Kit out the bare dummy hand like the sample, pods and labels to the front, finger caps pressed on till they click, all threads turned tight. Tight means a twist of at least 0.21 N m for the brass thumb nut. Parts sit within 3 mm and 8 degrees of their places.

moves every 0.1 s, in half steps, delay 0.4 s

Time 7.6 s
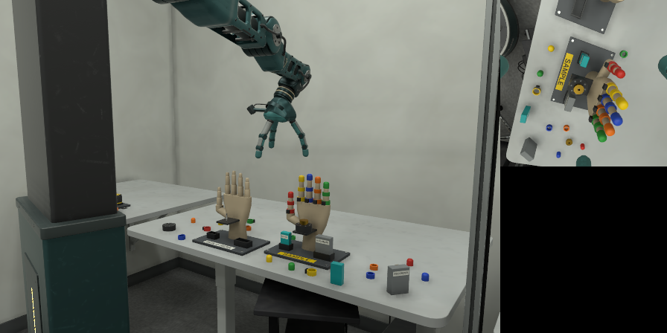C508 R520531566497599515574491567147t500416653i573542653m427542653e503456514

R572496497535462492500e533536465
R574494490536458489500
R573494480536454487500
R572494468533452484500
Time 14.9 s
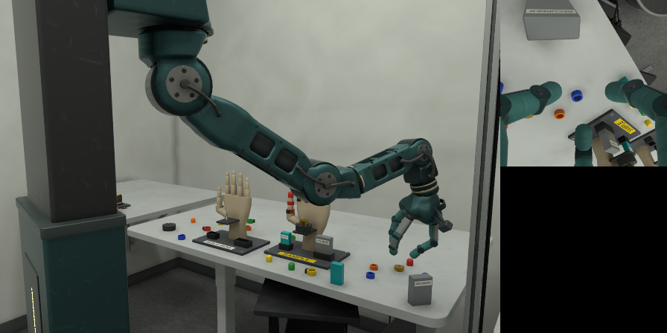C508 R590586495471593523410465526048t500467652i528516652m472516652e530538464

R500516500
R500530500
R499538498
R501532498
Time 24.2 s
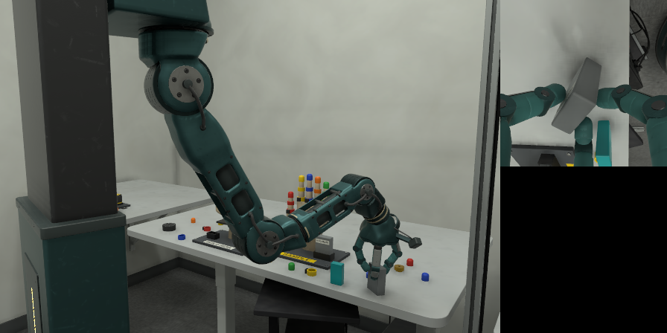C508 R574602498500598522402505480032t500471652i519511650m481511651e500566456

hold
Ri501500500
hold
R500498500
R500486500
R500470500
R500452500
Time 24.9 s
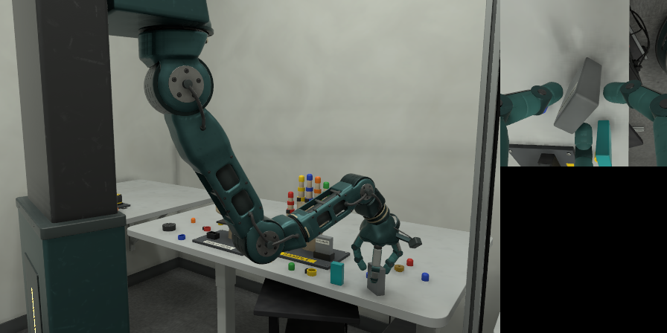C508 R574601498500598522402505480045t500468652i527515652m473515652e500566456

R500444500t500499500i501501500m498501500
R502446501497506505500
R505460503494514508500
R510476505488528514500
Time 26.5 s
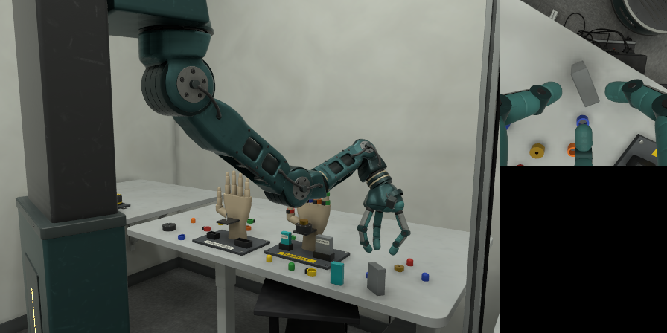C508 R578587499491598484424504565048t500468652i528516652m472516652e517543480

hold
R500502500
hold
hold
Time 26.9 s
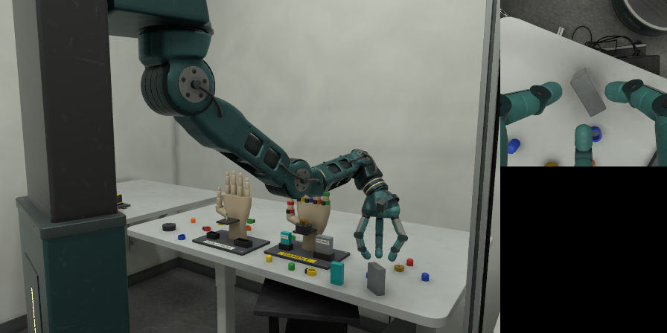C508 R578592499494597477432513572048t500468652i528516652m472516652e518539484

R500510500
R500522500499500498500
R500534500
R498536501
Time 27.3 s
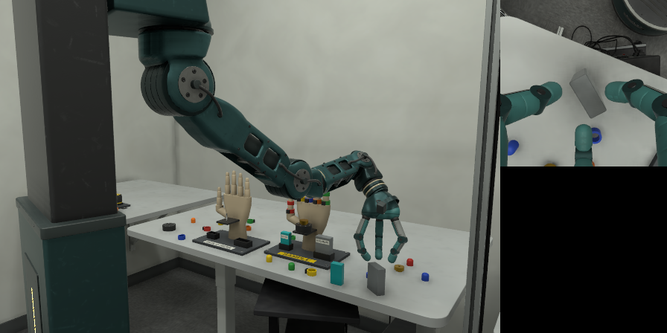C508 R578592499494597477432512572048t500468652i528516652m472516652e518540483

R500530500
R500520500
R500510500
hold
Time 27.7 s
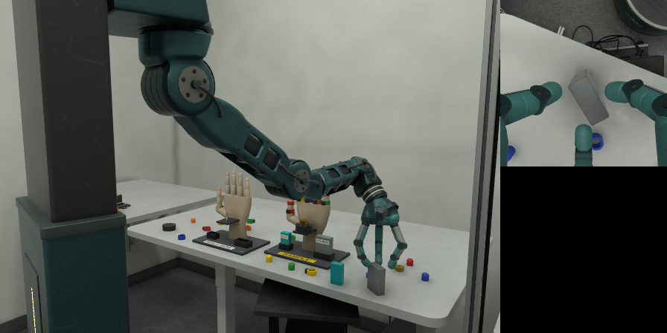C508 R578597499495597477432513572048t500468652i528516652m472516652e518540483

hold
Rt500503500i498499500m502499500
Rt500508500i493496500m507496500
Rt500512500i490494500m510494500
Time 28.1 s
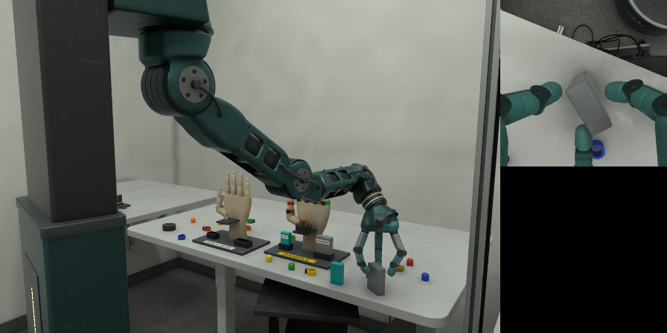C508 R578601499495597477432513572048t500468652i528516652m472516652e518539484

Rt500512500i489494500m510494500
Rt500501500i498499500m502499500
Rt500503498i493496496m505497497
Rt500507496i488493493m509495495
Rt500509495i485491492m512493494
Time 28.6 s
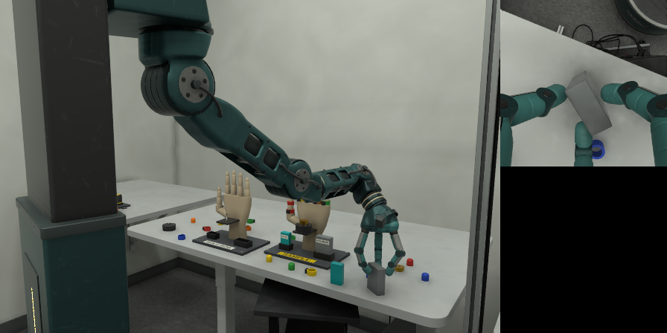C508 R578601499495597477432513572035t500475653i523513653m477513652e518540484

Rt500508496i486492493m510494495
Rt500509496i485491493m511494495
Rt500508497
hold
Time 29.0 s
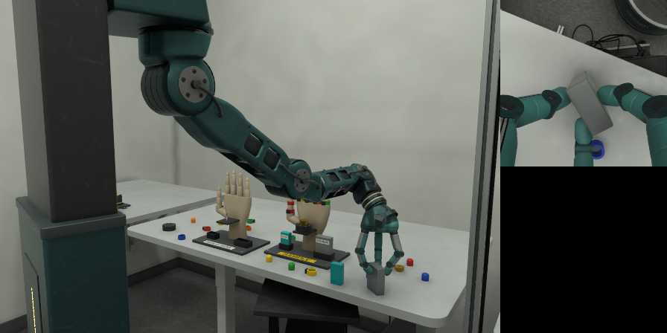C508 R578601499495597477432513572028t500479652i521512652m481511652e518540484

hold
R500486500
R497472503502500501500
R482462510508494512500
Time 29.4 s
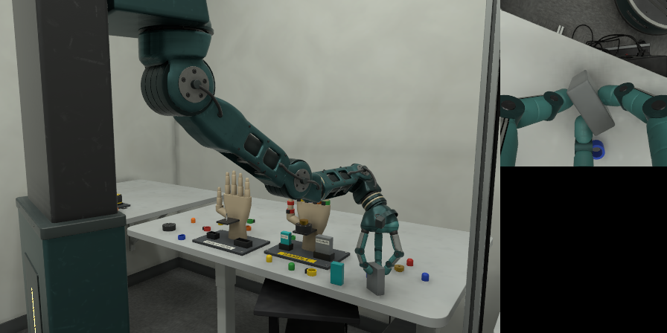C508 R578601499495597477432513572024t500481651i521512652m484509650e518540484

R468460520517492522500
R467464535527496521500
R473472548533506513500
R482482551534518502500
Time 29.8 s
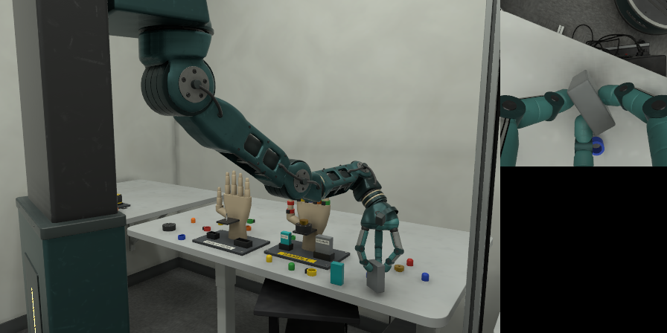C508 R577598499494597478432513572024t500482651i521512653m484509650e517540483

R491486555534526496500
R500486556535536492500
R508484560536544489500
R514482561536552487500
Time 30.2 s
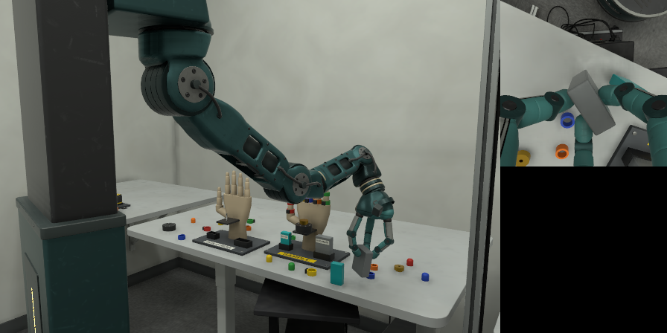C508 R571591506483598494430492571024t500482651i521512653m485509650e517542482

R520480559536558487500
R524476551536562487500
R528476544534566488500
R529476535532566488500
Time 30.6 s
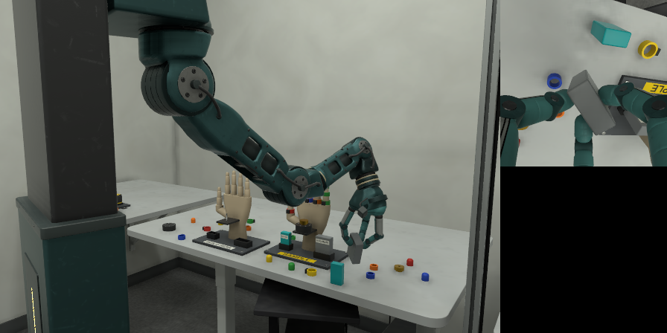C508 R571588519490597522447476582024t500482651i521512653m485509650e516543481

R530474529533566490500
R529474520531568493500
R529476514530568495500
R527476506529568498500
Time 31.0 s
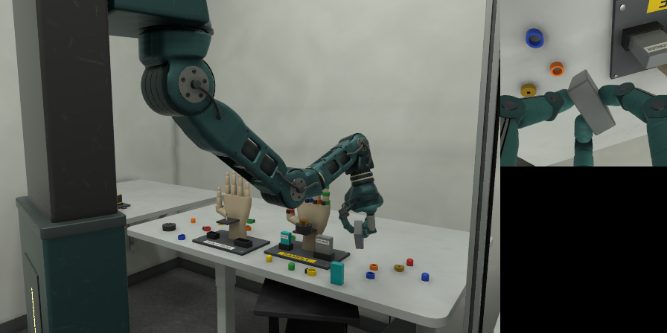C508 R576584531514588545482458589023t500482651i521512653m485509650e515544481

R523478501527568500500
R517480495528570502500
R514482490526570503500
R506486486525570505500
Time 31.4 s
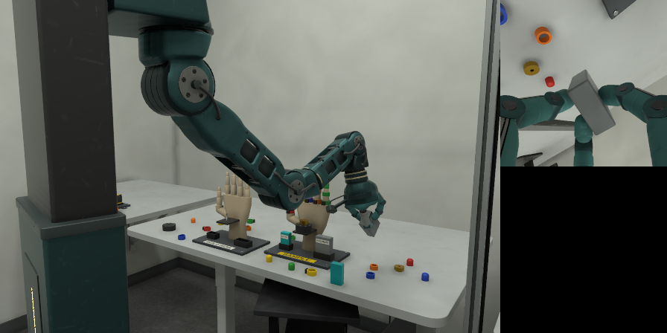C508 R583578536542576549520439577023t500482651i521512653m485509650e514545481

R501488483525568507500
R494492481524568511500
R487496479525570513500
R480498481523570514500
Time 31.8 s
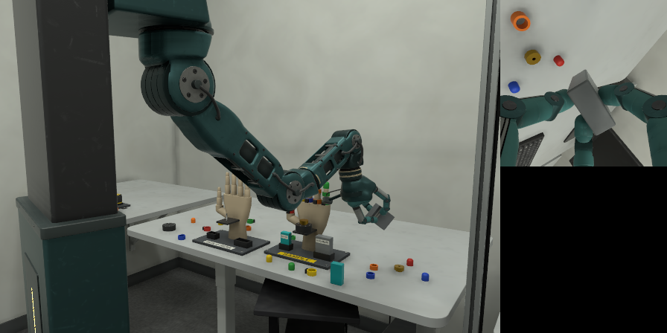C508 R587574535563568537552428546023t500482651i521512653m485509650e513546482

R472500483522568516500
R462500486521568521500
R455500490522568525500
R445500498523566527500
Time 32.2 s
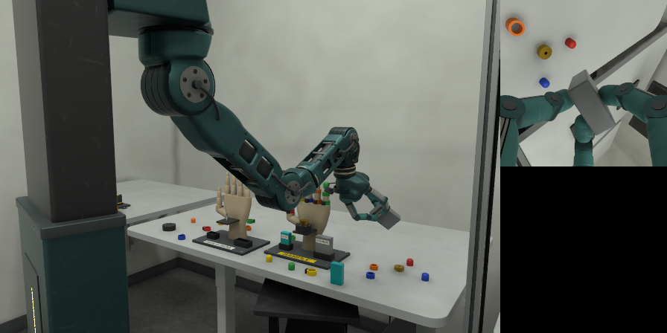C508 R586572530571569515569428503023t500482651i521512653m485509650e512546482

R435496507522564531500
R421490522522560537500
R411480537523554541500
R403470552523540543500
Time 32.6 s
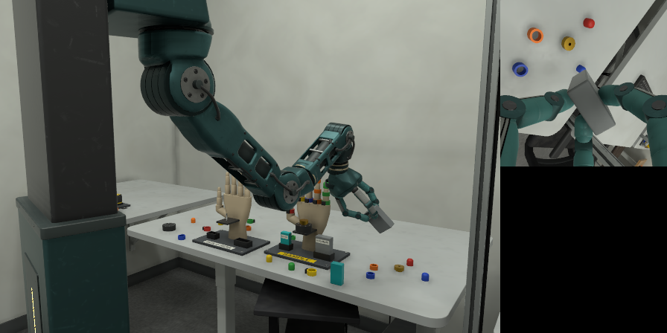C508 R579573527563578493569441458023t500482651i521512653m485509650e511546483

R400462563525524543500
R401454574524504539500
R405452579524488532500
R406456585524470524500
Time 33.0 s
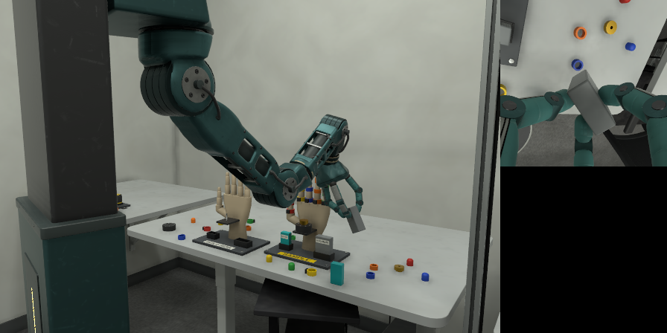C508 R563571531536592485555466424023t500482651i521512653m485509650e511545486

R408466588525458515500
R404486590524450510500
R401508586520448504500
R399532581515450502500
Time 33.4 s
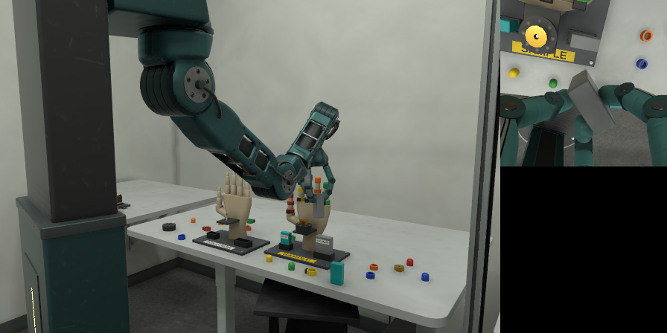C508 R542563546509600499556494417023t500482651i521512653m485509650e510541491

R399550572513452500500
R401566559508456500500
R408574547506460498500
R418576533505466496500
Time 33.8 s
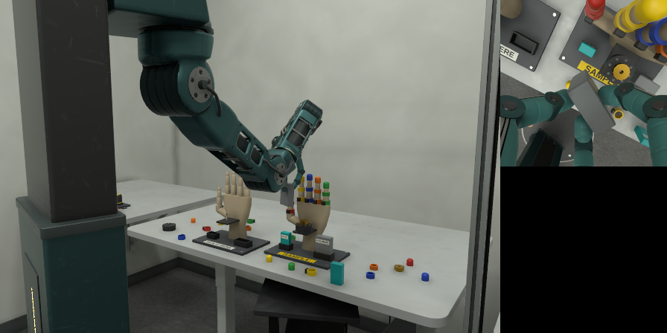C508 R521559564498599516580511441023t500482651i521512653m485509650e504538498

R431574521503474497500
R455568509501484498500
R478562503501490498500
R492550500
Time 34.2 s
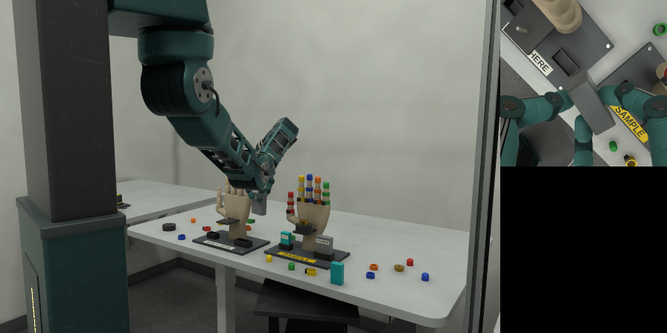C508 R501572577493598521594514469023t500482651i521512653m485509650e494538503

R498536501
R500518500
hold
hold
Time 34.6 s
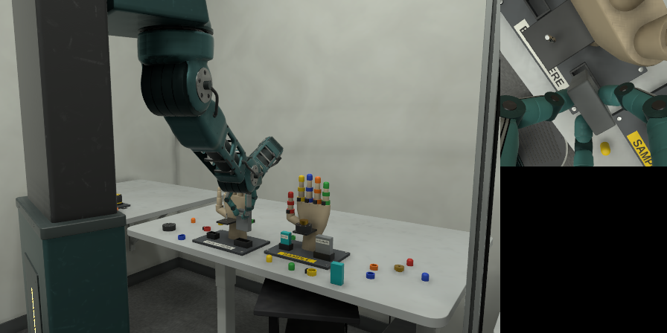C508 R490587580492597521598512483023t500482651i521512653m485509650e489541504

R502498499
hold
R502500499
R500502500500502500500
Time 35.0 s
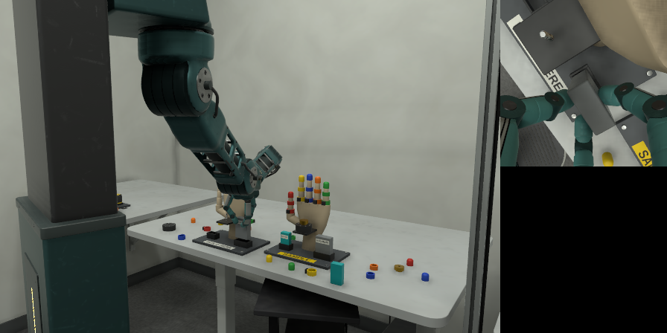C508 R490592580492597521598512484023t500482651i521512653m485509650e488542503

R500504500
R500504500
R500504500
R500504500
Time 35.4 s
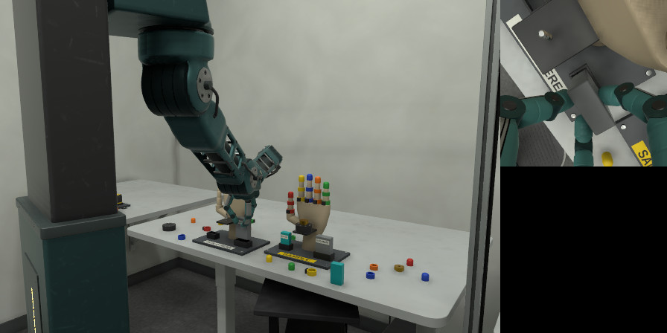C508 R490592580492597521598512484023t500482651i521512653m485509650e488542503

R500504500
R500504500
R500504500
R499504498
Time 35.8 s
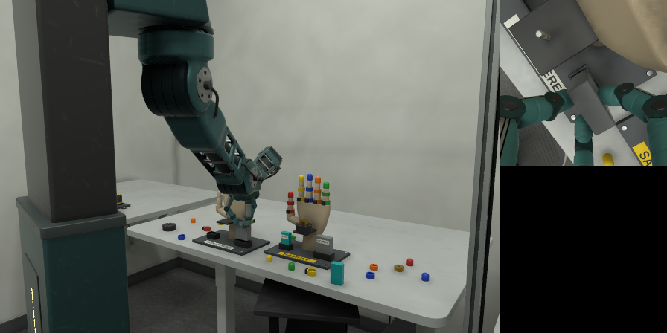C508 R490593580492597521598512483023t500482651i521512653m485509650e488542503

R499504498
R500506500
hold
hold
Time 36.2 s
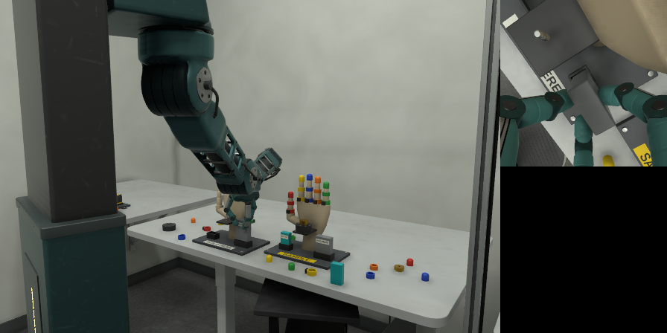C508 R490594580492597521598512483023t500482651i521512653m485509650e488542503

R502502499
R502498499
R499492498
R498486499
R498490499
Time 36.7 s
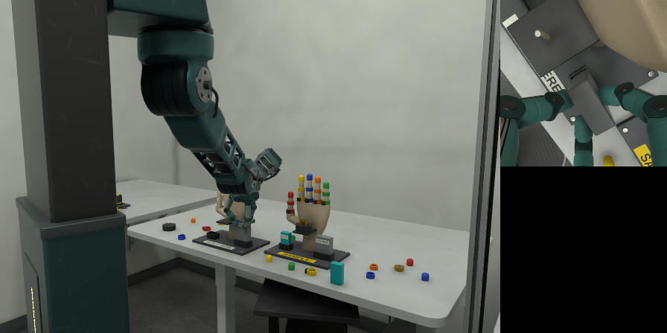C508 R490594580492597522598512483023t500482651i521512653m485509650e488542503

R498498501
R500504500
hold
hold
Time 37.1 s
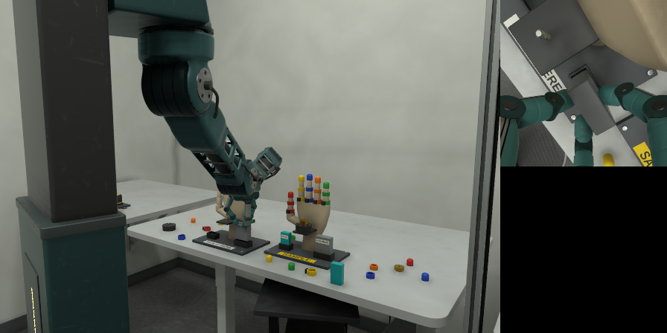C508 R490593580492597521598512483023t500482650i522512653m485509650e488542503

hold
R500498500
R500498500500498500500
R501500502
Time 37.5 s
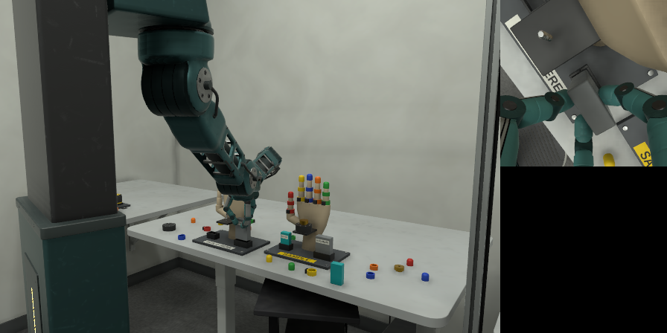C508 R490593580492597521598512483023t500482650i522512653m485509650e488542503

hold
R500502500
R500502500
R500504500
R500504500
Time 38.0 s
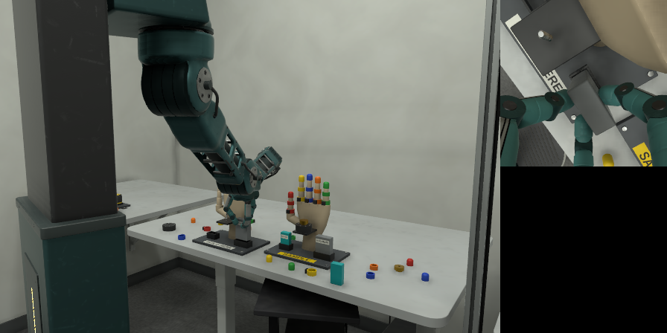C508 R490593580492597521598512484023t500482650i522512653m485509650e488542503

R500504500
R499504498
R499506498
hold
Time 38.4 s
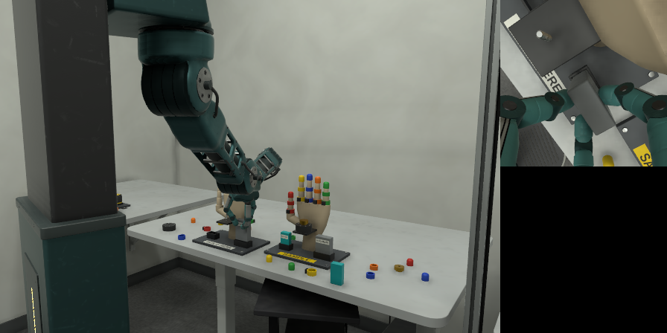C508 R490594580492597521598512484023t500482651i522512653m485509650e488541503

hold
R500502500
R500498500
R500492500
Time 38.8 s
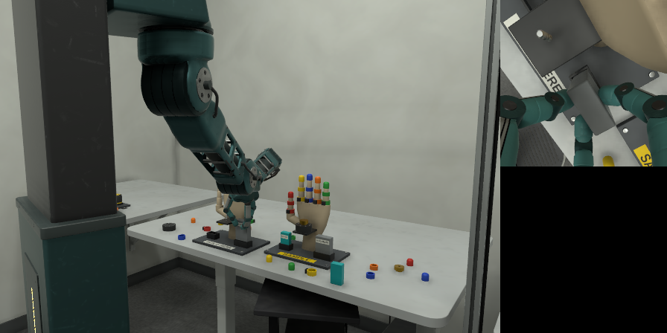C508 R490594580492597521598512484023t500482651i521512653m485509650e488542503

R499488498
hold
R499500498
hold
hold
